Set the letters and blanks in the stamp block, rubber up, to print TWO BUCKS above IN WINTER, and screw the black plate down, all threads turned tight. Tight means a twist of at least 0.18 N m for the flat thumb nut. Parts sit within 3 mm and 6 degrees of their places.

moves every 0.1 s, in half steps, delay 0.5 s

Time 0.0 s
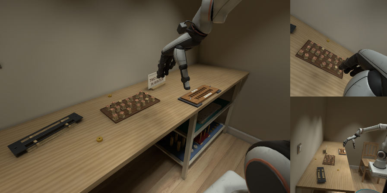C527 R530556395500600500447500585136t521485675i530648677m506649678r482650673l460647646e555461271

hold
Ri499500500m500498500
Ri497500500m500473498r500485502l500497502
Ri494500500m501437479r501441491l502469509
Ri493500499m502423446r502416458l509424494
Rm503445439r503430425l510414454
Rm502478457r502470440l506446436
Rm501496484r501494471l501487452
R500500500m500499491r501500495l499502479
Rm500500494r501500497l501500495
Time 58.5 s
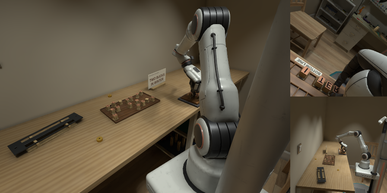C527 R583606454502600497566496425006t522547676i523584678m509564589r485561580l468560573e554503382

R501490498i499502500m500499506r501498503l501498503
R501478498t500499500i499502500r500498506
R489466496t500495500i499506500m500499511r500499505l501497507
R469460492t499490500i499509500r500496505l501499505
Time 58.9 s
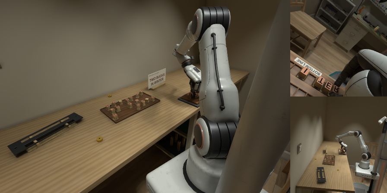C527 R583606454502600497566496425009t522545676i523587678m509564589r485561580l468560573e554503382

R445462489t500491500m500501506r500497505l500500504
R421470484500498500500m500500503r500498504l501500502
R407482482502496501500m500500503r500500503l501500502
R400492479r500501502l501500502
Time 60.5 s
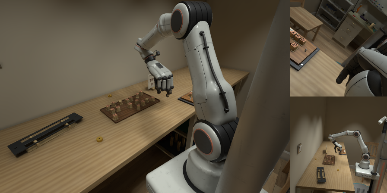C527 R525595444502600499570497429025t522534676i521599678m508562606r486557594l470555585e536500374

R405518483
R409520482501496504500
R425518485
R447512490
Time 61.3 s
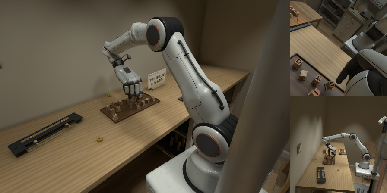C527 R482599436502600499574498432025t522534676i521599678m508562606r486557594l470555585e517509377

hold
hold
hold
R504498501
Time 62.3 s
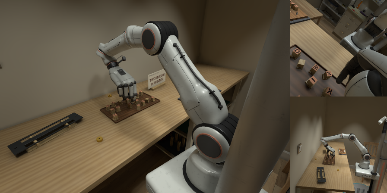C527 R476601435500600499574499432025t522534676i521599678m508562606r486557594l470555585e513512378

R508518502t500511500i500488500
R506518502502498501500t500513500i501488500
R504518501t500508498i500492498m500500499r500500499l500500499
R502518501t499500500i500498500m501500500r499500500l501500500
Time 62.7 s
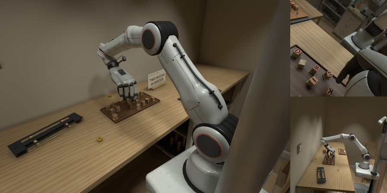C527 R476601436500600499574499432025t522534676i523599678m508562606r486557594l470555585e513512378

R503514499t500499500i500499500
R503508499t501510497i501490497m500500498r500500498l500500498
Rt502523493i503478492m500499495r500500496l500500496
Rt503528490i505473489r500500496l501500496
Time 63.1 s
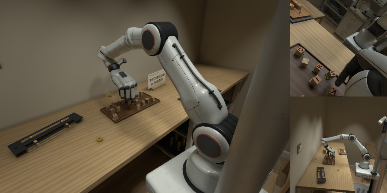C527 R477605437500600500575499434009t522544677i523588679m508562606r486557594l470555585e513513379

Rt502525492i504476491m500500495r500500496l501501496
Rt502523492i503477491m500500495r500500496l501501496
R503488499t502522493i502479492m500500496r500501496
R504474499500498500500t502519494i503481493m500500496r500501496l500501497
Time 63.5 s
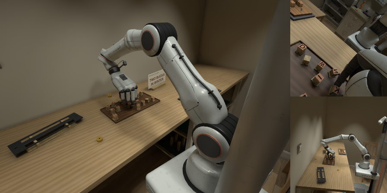C527 R477608437500600500575500434005t521547676i523584678m509562605r486557593l470555584e513514379

R518458503500492500500t502518495i503482494m500500496r500501496l500501497
R537450509500484500500t502516495i503484494m500500496r500501496l500501497
R558448516500476500500t502515495i502485495m500500496r500501497l500501497
R571456520500468500500t502514496i502486496m500501496r500502498l500501498
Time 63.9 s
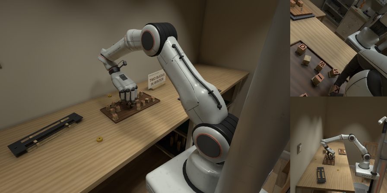C527 R477608437500600500575500434002t521549676i522583677m509562598r486557587l470556578e513513379

R581472523501464498500t502513496i502487496r499502498l500501498
R582490526501462498500t502512497i502487496m500502498l500501499
R582500526501462498500t502511497i502489496r499502498
R583500524501462496500t502510497i502490496
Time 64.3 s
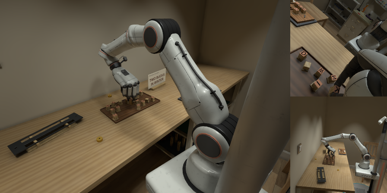C527 R481600438500600500579500439003t521549676i523583678m509562594r486558583l469558575e516510377

R583498524501462496500t501509497i501491497
R583498524501462498500t501510497i501490497
R583498524501464498500t501514496i502486496
R583498524503462499500t502516495i503483494
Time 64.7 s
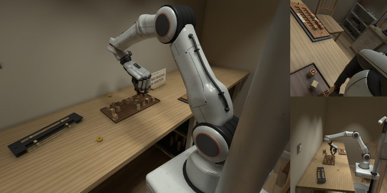C527 R498594443499600500593501462004t521548676i522583678m510563590r486560580l469559572e525502370

R581498523503462499500i503484494
R583498524503462497500
R583498524503462497500i502485495
R583498524503462499500
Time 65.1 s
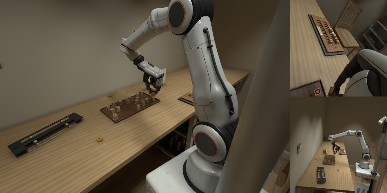C527 R515594448499600499599501490004t521548676i522583678m510564589r485561579l468559572e534496364

R581498523503464499500t502517495i503483494
R581500523503464499500
R583500524503462499500
R581498523504464499500t502516496i502484495
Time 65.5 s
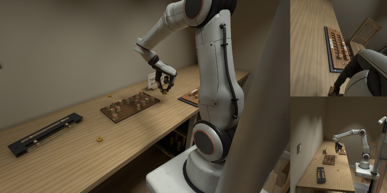C527 R536594455499600499597501523004t521548676i523583677m510564589r485561579l468559572e545490353

R583498524504464499500
R583498524503462499500t502515496i502485495
R574500523503462499500t501512496i501487495
R567498521503464499500t501510497i501489496
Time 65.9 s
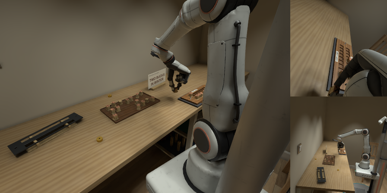C527 R551594459499600499589501546004t521549676i523583678m510564589r485561579l468559572e549489348

R548498513504464499500t501508497i501491497
R527498506504462499500
R512498502503462499500t502511497i502489497
R504498501502464501500t502514497i502486496
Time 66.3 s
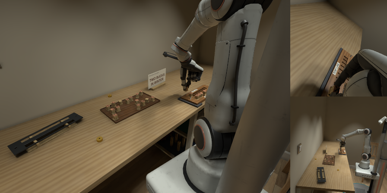C527 R571594465499600499569502572004t521549676i523583678m510564589r485561579l468559572e554488344

R500500500504464501500t502516496i502484495
R500500500504466501500t502514496i502485495
R500498500502468501500t501512496i502488496
R500498500501468503500t501509497i502491497
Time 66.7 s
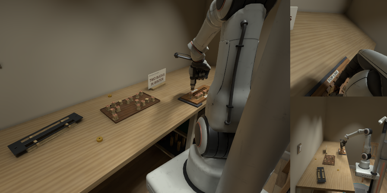C527 R579594468499600500549501587004t521548676i523583678m510564589r485561579l468559572e556488343

R500498500501466503500t501507498i501492498
R498498499501464503500t501507498i501493498
R498500499502462501500t501508498i501491497
R499500502502462501500i501491497
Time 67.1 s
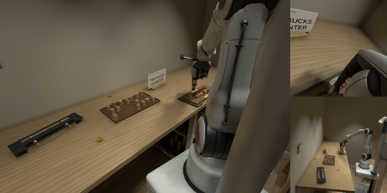C527 R580594468499600501524500597004t522549676i522583678m510564589r485561579l468559572e557488342

R499498502499462502500
R500498500499462502500
R501500498501464503500t501509497
R501500498499464502500i501491497
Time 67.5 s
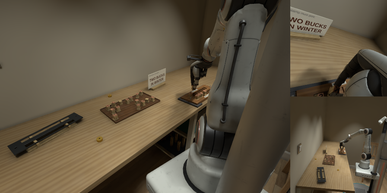C527 R580594468499600501494499600005t521548676i523584678m510564589r485561579l468559572e559488345

R500504500499464502500
R500512500499464502500t501511497i502489496
R499514497499470502500t501514496i502486495
R499510497500480500500t502516496i503485495
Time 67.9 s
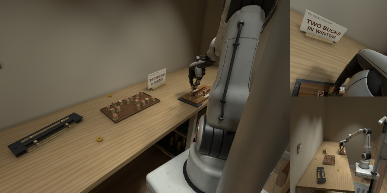C527 R580594468499600501469499595005t521548676i522583678m510564589r485561579l468559572e561489349

R501506498500490500500t502517495i503484495
Rt502517495
Rt502516495
Rt502514496i502486495
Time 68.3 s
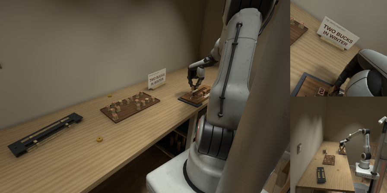C527 R580595468499600501444498583004t521548676i522583678m510564589r485561579l468559572e565491356

Rt501512497i501487496
Rt501511497i501488496
Ri501489496
R496498499t501510497i501490497
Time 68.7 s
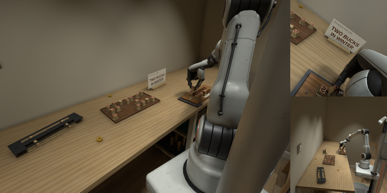C527 R580597468498600501436498577004t521549676i523583678m510564589r485561579l468559572e567492359

hold
hold
Rt501509498
Ri502490497
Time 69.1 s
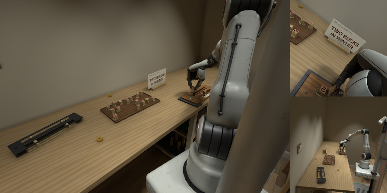C527 R580597468498600501436498577004t521548676i522583678m510564589r485561579l468559572e567492359

R499502497
R499514496t501508498i501492498
R501526496
R501530498t501507498i501493498
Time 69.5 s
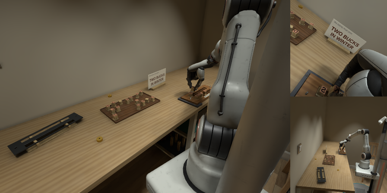C527 R580597468498600501436498577004t521548676i522583678m510564589r485561579l468559572e567492359

R500526500502498501500t501506499
R499522497t501505499i501495498m500499501r500500501l501500501
R499516497t500504499m500499502
R499510497i500496499m500499503r500499502l501499502
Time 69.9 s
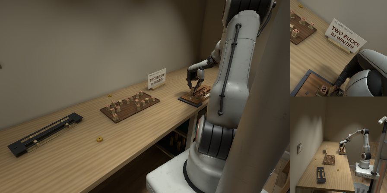C527 R580598468498600501436498577005t521548676i523583678m510564589r485561579l468559572e567492359

R500506500t500506498i500494498l501499502
R500502500t501508498i501492498m499500500l501499501
Rm499501498r500501499l500500499
R499500497t501510497i501490497r500501498
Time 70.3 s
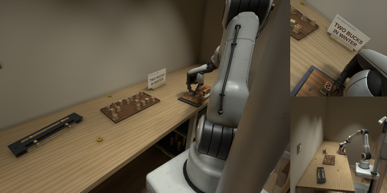C527 R580605468498600501435498576005t521547677i523583678m510564589r485561579l469559572e568494362

Rl500501499
Rt501507498i501493498
Rt500502500i500498500r500500501
R498498499t500499500i500501500l500499501
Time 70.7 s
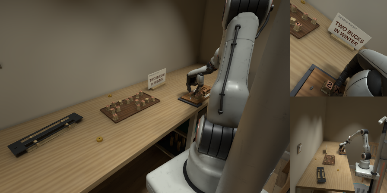C527 R580606468498600501435498576004t521548676i522584678m509563592r486560582l469558574e568494362

Rt500499500i500501500
Rt500498500i500502500
R500498500t500498500i500503500
Rt500497500
Rt500498500i499503500m500500503r500499502l501500502
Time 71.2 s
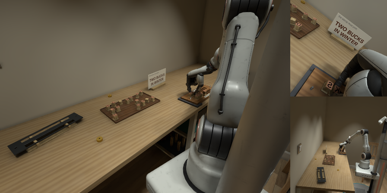C527 R580606468498600501435498576006t521547677i522584678m509564590r486560581l468559573e568494362

R499496497m500497505l501500504
R499486497m500497505r500499503
R495472496500502500500t501498500i500502500m500499507r500500504
R478460491500506500500t501493500i500507500m500500507r500501505l500500502
R456458480500510500500t500491500i499509500m500501506r500501505l502497505
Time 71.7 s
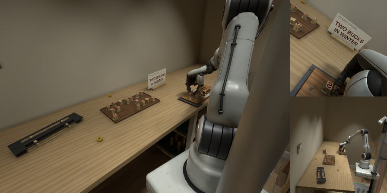C527 R580606468498600501435498576010t521544677i522587678m509564590r486560581l468558574e568494362

R430464470498518499500t500493500m500501505r500500503
R407474463498524499500m500500503r500500503l501498504
R396484457500526500500i500501500m500500503r500499502l500500503
R398494458500526500500
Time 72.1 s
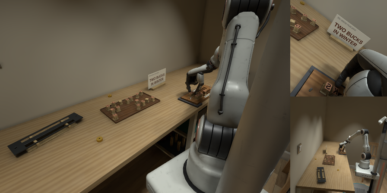C527 R579603468498600501436498577011t521543677i522590678m509561596r486559585l469558577e568493361

R404498460500524500500r500499501
R409498461500524500500r500499501
R416498466499522502500r500499501
R427500471497518501500r500499501
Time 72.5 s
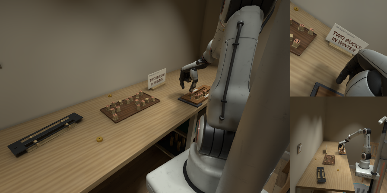C527 R562596461498600501449499586024t521534677i521599678m509562604r486560591l470555583e557488342

R437500474497516501500r500499501
R439498475499516502500
R439498475499516502500
R441498475499516502500
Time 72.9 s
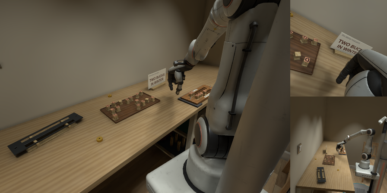C527 R544595453500600501464499593025t521534677i521599678m509562605r486559592l470556585e554487331

R441500475498516499500
R439504475498516499500
R434506475499518502500
R432510475499518502500
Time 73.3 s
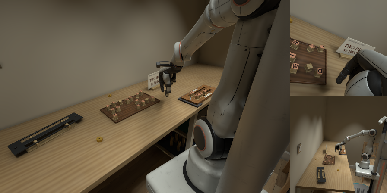C527 R527595447500600500478499597025t521534677i521599678m509562605r486557593l470556585e556487323

R425514471500520500500
R415520465500524500500
R425516471500520500500
R453512481497512501500
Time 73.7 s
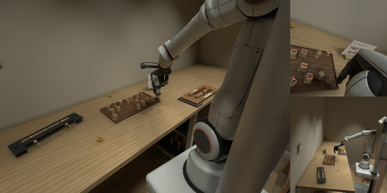C527 R515596442500600500488500599025t521534677i521599678m509562605r486557594l470556585e557487322

R478506491
hold
hold
hold
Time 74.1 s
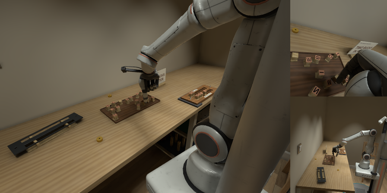C527 R498599435500600500504500600025t521534677i521599678m509562605r486557594l470556585e556487328

hold
hold
R502500501
hold
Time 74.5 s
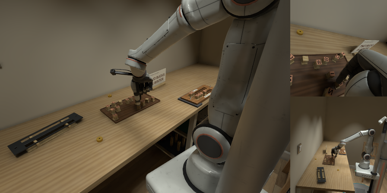C527 R491601432500600499510500600025t521534677i521599678m509562605r486557594l470556585e554487331

R502500501
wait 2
R498506499t500502500i500497500
R496516501t500507500i500491500
R496522501t500512500i501487500
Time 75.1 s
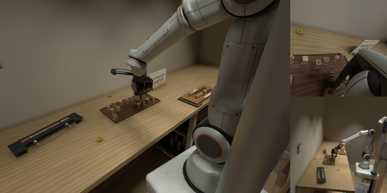C527 R492601433500600499509501600025t521534677i521599678m509562605r486557594l470556585e554487331

R498520499t500511500i501488500
R500518500t500505500
R500518500t500503500
R500514500t500501500i500496499
R503508499t501506498i501491497m500500498r500500498l500500498
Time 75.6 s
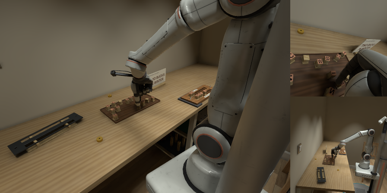C527 R491604433500600499509501600014t521541677i522591679m509562605r486557594l470556585e552487333

Rt501511497i502487496m500500495r500500496l501500496
R502500501t501510497i502490497r500500496l501501496
R500500500i501491497m500500495r500500496l501501496
R500498500t501509497i501492497m500500496r500500496l501501496
